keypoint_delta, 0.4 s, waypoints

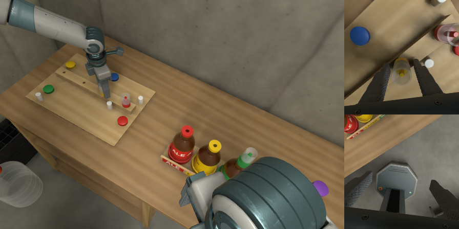R 100 461 41, 0 100 0, 37 0 -93, 128. L -206 793 624, 0 100 0, 51 0 -86, 52. Base. Camera 848, 9 83 55, 99 -10 0

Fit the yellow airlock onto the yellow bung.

R500500500 L500501500480501534520500465 B500500500
